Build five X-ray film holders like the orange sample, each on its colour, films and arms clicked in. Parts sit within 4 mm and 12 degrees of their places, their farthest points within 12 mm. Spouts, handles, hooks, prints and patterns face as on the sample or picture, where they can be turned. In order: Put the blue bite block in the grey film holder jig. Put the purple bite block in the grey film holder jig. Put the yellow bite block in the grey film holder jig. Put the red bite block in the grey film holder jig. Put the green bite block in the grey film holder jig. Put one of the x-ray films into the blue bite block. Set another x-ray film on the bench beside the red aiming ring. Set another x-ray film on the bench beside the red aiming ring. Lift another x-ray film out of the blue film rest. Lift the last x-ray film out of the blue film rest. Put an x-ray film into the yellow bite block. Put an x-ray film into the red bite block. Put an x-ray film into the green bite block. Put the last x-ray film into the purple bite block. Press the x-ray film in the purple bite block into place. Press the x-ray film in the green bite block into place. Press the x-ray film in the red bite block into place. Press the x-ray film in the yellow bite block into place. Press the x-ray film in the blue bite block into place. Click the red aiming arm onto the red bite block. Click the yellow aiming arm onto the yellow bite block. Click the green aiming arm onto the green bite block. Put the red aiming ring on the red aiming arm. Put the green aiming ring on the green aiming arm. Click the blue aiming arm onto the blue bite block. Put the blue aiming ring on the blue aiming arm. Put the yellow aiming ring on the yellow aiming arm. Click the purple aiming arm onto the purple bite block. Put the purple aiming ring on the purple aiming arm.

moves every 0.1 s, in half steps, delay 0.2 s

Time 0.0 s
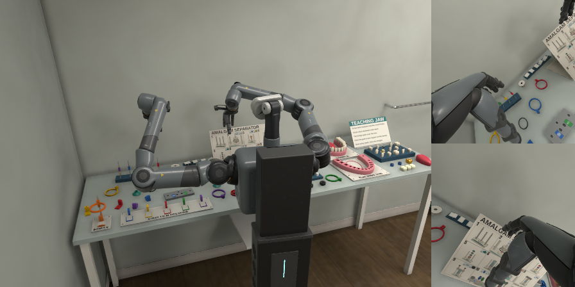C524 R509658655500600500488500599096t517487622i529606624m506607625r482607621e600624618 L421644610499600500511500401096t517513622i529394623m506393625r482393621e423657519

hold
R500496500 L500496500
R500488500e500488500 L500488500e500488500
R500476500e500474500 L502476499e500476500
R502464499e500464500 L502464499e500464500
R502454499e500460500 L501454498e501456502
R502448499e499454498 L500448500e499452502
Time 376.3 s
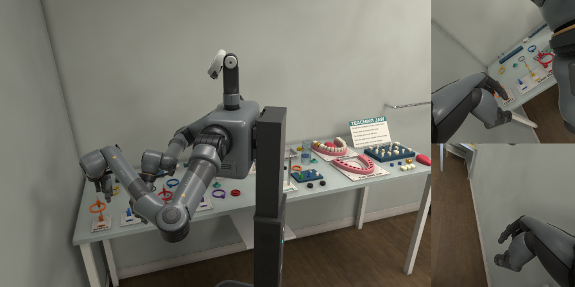C524 R428684491505600497456500410012t517526624i525566625m506543575r487540567e454648603 L390666501500600499534499406013t517474623i525433625m506456575r487459567e466645431

R501500502500502500500 B500500536
L499498504 B500500530
R499500502 B500500523
B500500515
R499498502 L499500502 B500500508
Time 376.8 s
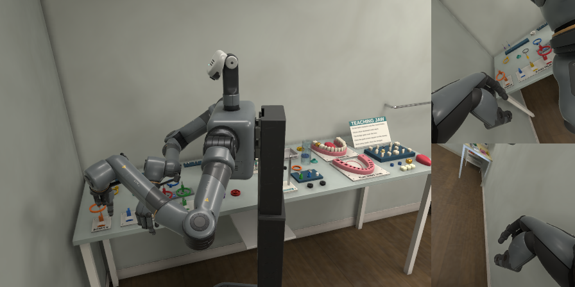C524 R437684477506600498469500405012t517526624i525566625m506543575r487540567e446648591 L398666481500600499548499412013t517474623i525433625m506456575r487459567e484645424

hold
hold
hold
hold
R489502528500506500500
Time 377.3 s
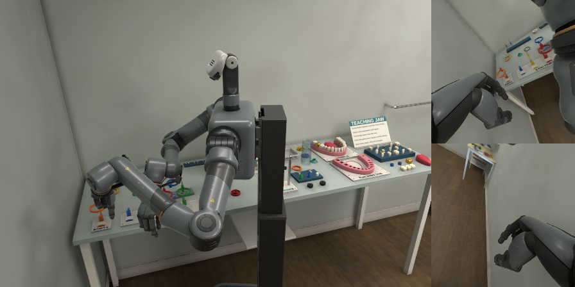C524 R439684475506600498472500404012t517526624i525566625m506543575r487540567e444648589 L399666477500600499551499414013t517474623i525433625m506456575r487459567e487645422

R475502561500514500500
R464502589499520498500
R456504605499524498500
R452506615499526498500
R451506617499528498500
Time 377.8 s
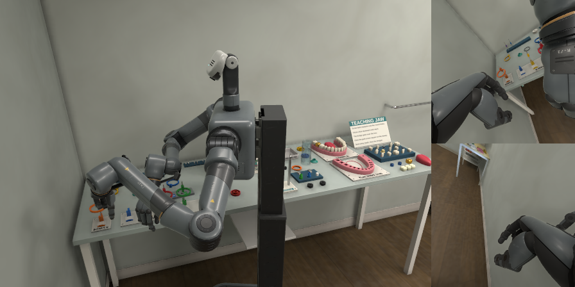C524 R434684486506600497464500407012t517526624i525566625m506543575r487540567e445650600 L399666477500600499551499414013t517474623i525433625m506456575r487459567e487645422

R452506619499528498500
R452506619501528498500
R450506619501528498500
R450506619499528498500e546484585
R450506619499528498500e547478581
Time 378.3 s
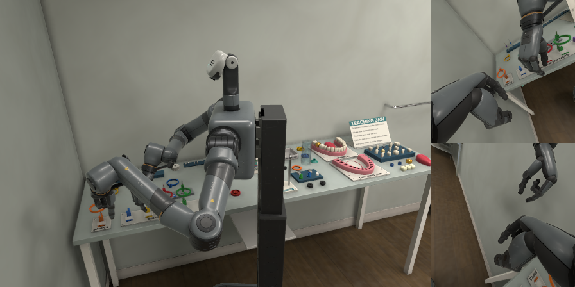C524 R421685518506600494441499419012t517526624i525566625m506543575r487540567e454653628 L399666477500600499551499414013t517474623i525433625m506456575r487459567e487645423

R450506619499528498500
R452506619499528498500
R452506619501528498500
R450504619502528499500
R450506619500528500500
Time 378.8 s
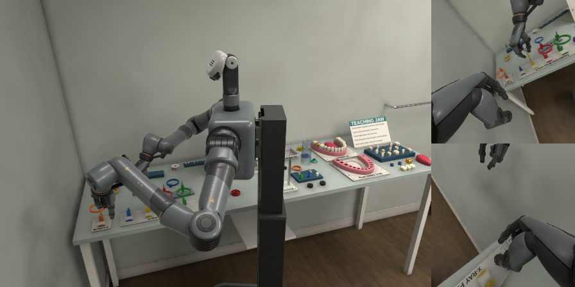C524 R407687551506599491422500438012t517526624i525566625m506543575r487540567e468648649 L399666477500600499551499414013t517474623i525433625m506456575r487459567e487645423

R450506619498528501500
R450506619500528500500
R452506619499528498500e530466527
R452506619499528498500
R450504619500528500500
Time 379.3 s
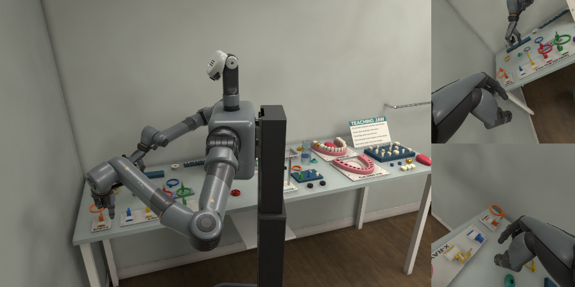C524 R394689584504599489408500461012t517526624i525566625m506543575r487540567e480640660 L399666477500600499551499414013t517474623i525433625m506456575r487459567e487645423

R452506619500528500500
R452506619498528501500
R450504619498528501500
R451504617500528500500
R451506617500528500500
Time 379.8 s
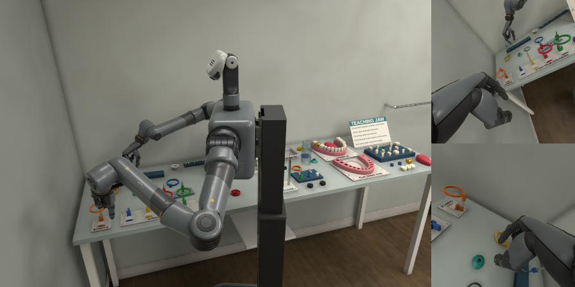C524 R380690617502599487401501486012t517526624i525566625m506543575r487540567e485634664 L399666477500600499551499414013t517474623i525433625m506456575r487459567e487645423

R455512610500526500500
R460514596500522500500
R471514568500516500500e481504491
R484514540501510502500e488500495
R492510523502506501500
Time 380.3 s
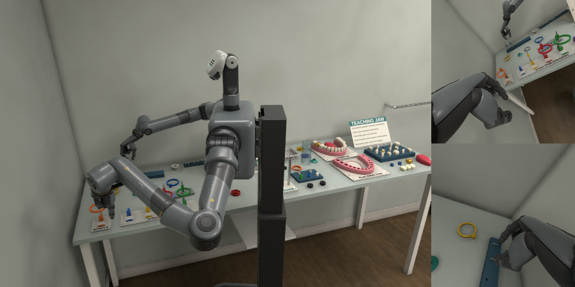C524 R368693647500599485401501511012t517526624i525566625m506543575r487540567e481635663 L399666477500600499551499414013t517474623i525433625m506456575r487459567e487645423

R495506514502504499500
R496504507500502500500
R497504505
hold
hold
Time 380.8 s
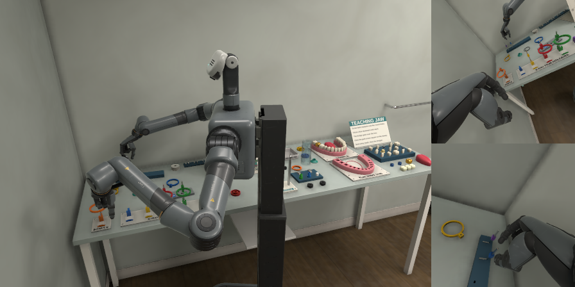C524 R365695654499599485401501516012t517526624i525566625m506543575r487540567e479635662 L399666477500600499551499414013t517474623i525433625m506456575r487459567e487644423

hold
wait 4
R499500498
hold
hold
hold
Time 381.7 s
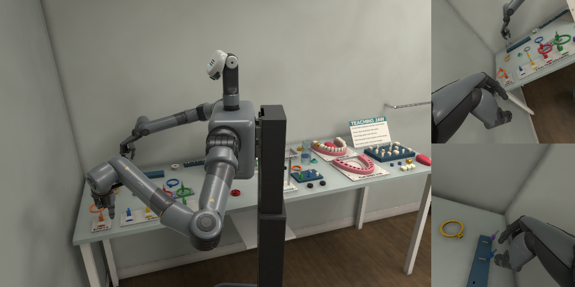C524 R365696654499599485401501516012t517526624i525566625m506543575r487540567e479635662 L399666477500600499551499414013t517474623i525433625m506456575r487459567e487644423

R496512499
R493526498501498502500
R495538497501496502500
R498546499
R498546501
R500540500
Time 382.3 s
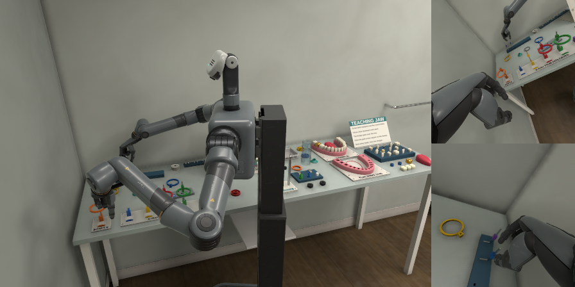C524 R363700654498599485401500515012t517526624i525566625m506543575r487540567e478638660 L399666477500600499551499414013t517474623i525433625m506456575r487459567e487644423

R500530500
R500520500
R502510499
R502504499
hold
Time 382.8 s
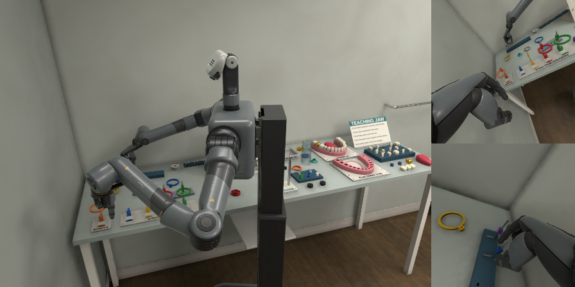C524 R363710654498599485401500515012t517526624i525566625m506543575r487540567e476642657 L399666477500600499551499414013t517474623i525433625m506456575r487459567e487644423

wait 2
Rt500505500i499494500
hold
Rt500505500i499494500
Rt500504500i499494500
Rt500504500i499494500
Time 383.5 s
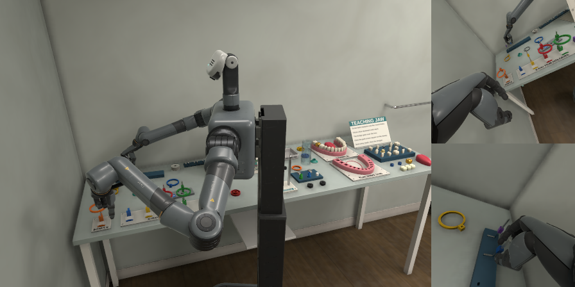C524 R363710654498599485401500515007t517529624i525562625m506543575r487540567e476643657 L399666477500600499551499414013t517474623i525433625m506456575r487459567e487644423

Rt500504500i499493499
Rt500502500i499494499
Rt501509497i499490496m500500499r500500499
Rt503518493i499482492m500500497r500500497
Rt504525489i498476487
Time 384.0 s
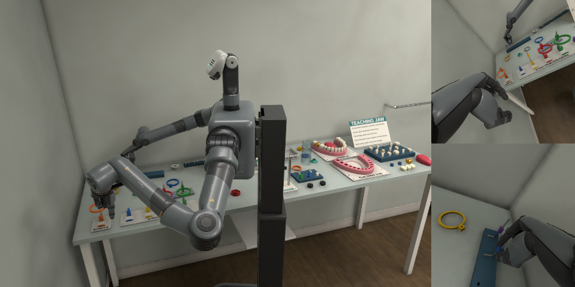C524 R363710654498599485401500515001t516533624i524556626m506543575r487540567e476643657 L399666477500600499551499414013t517474623i525433625m506456575r487459567e487644423

Rt504524490i498477488m500500497r500500497
Rt505524491i498477488m500500497r500500497
Rm500500497r500500497
Rm500500497r500500497
hold
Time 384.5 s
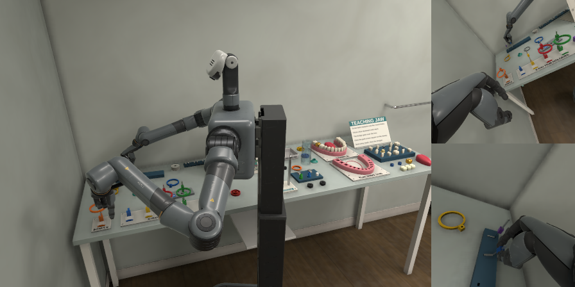C524 R363710653498599485401500515000t514535623i524554625m506544571r487540563e476643657 L399666477500600499551499414013t517474623i525433625m506456575r487459567e487644423

Rt507524491m500500497r500501497
hold
R502494499
R502488499m500500497r500501498
R500478500
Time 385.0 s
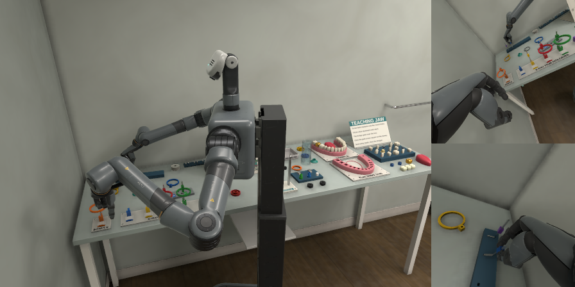C524 R363710653498599485401500515000t514535623i524554625m506544567r487541558e476643657 L399666477500600499551499414013t517474623i525433625m506456575r487459567e487644423

R502472493
R506470478m500501499r500501500
R513472455499500498500
R517478425
R523486401501500498500t509524490i498477488
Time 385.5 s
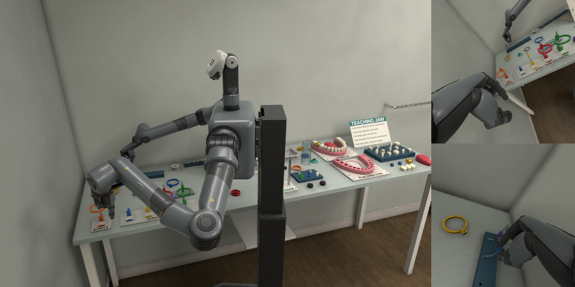C524 R364704650498599485401500515000t513535623i524554625m506544564r486542557e478641659 L399666477500600499551499414013t517474623i525433625m506456575r487459567e487644423

R529494384501502498500e503512497 L501500498
R529496378499502498500
R531496378499502496500
R531498378
R531498378501502498500
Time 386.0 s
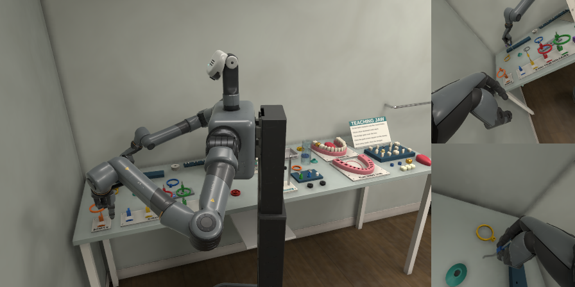C524 R371701621500599486401502516000t514535623i524554625m506545563r486543557e480643659 L399666477500600499551499414013t517474623i525433625m506456575r487459567e487645422

R530500376
R530498376499500498500e469530461
R531498378499502496500e465528456 L498500501
R530496382e463528448
R528498391t510524491e467526447
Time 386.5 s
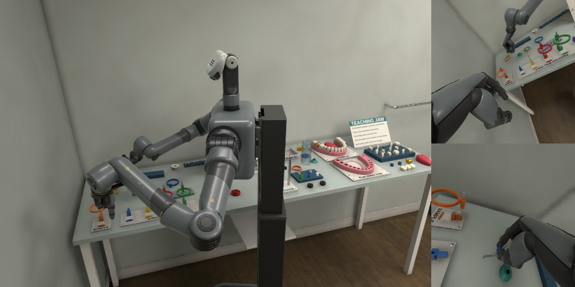C524 R379701588501599486402504518000t514535623i524554625m506545563r486543557e474652650 L399666477500600499551499414013t517474623i525433625m506456575r487459567e487645422

R521498418501500498500
R514498446 L502500501
R508500467
R505500480
R505500488
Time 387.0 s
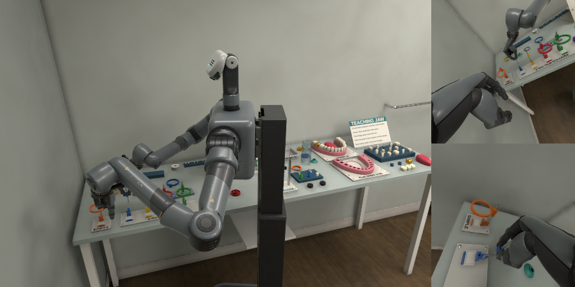C524 R385700565503599487402506519000t515535623i524554625m506545563r486543557e466658638 L399666477500600499551499414013t517474623i525433625m506456575r487459567e487644423

R502500493
R501500496
hold
hold
hold
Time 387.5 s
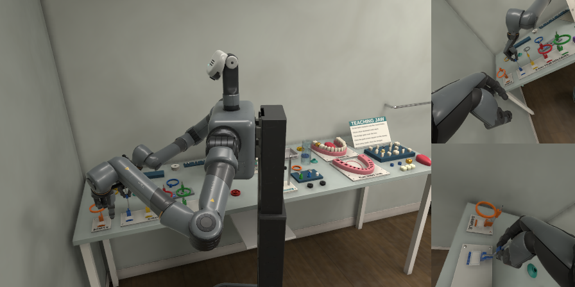C524 R386700562503599487402506519000t516535623i524554625m506545564r486543557e465659636 L399666477500600499551499414013t517474623i525433625m506456575r487459567e487645423

hold
R497504503501502502500
R495506505501504502500
R495508505501504502500
R495506504501504502500
R497504503
hold
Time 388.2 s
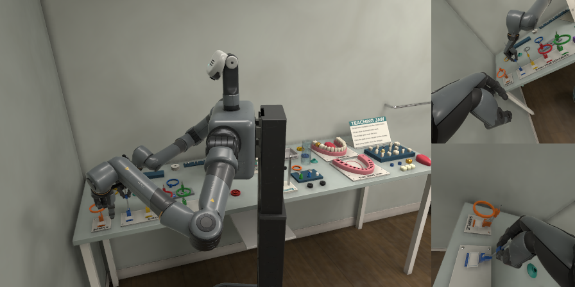C524 R385702563502599487402504521000t516535623i524554625m506545564r486543557e465660636 L399666477500600499551499414013t517474623i525433625m506456575r487459567e487645423

R501500502
R501500502501500502500
hold
hold
hold
